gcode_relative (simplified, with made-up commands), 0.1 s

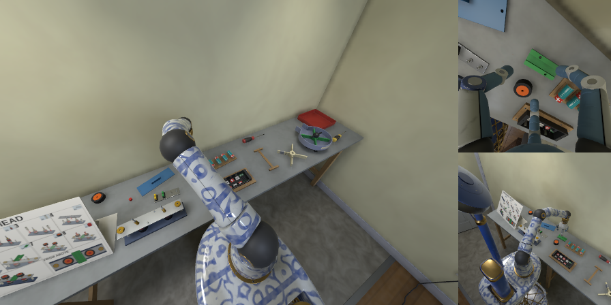R 627 38 105, 0 7 -100, 7 -99 -7, 80, tips 0 -48 147, 41 24 147, -42 24 147. Base. Camera 10 113 804, 59 -32 -74, -48 -88 0

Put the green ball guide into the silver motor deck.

G91 G1 X0.0 Y-0.3 Z-10.1 A-0.2 B0.1 C-0.4 S80.2
